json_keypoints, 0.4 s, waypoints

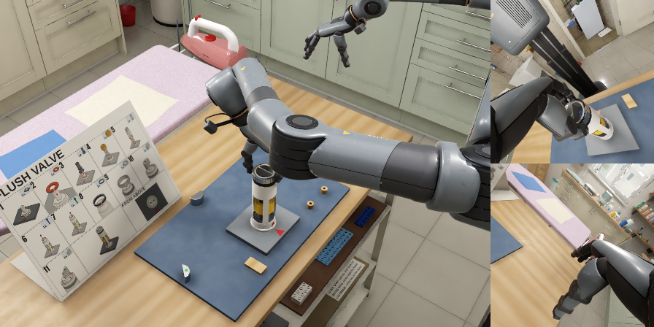R 556 -406 1094, 0 0 -100, 100 0 0, 96, tips 17 -13 122, 29 106 123, 6 107 125, -18 107 121. L 528 62 1056, -1 -1 -100, 100 7 -1, 52, tips 23 -11 124, 27 -81 125, 6 -79 124, -14 -43 56. Base. Camera 142 916 1940, 34 -65 -68, -89 -45 0
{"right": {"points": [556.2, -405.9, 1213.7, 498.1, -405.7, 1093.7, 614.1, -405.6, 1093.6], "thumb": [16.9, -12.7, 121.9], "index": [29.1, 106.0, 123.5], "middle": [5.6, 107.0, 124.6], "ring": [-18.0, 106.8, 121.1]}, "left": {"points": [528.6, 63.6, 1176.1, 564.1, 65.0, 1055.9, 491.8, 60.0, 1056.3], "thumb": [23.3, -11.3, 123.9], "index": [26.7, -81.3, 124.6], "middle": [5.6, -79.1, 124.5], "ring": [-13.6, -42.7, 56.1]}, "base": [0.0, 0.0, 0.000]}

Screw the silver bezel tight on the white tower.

{"right": {"points": [556.6, -404.4, 1214.0, 498.5, -404.3, 1094.1, 614.5, -404.3, 1094.0]}, "left": {"points": [529.0, 66.7, 1173.2, 568.0, 68.3, 1053.0, 488.9, 64.5, 1053.4], "thumb": [24.2, -6.8, 123.8], "index": [26.8, -85.5, 124.5], "middle": [5.6, -82.3, 124.4], "ring": [-13.5, -42.7, 56.0]}, "base": [0.0, 0.0, 0.001]}
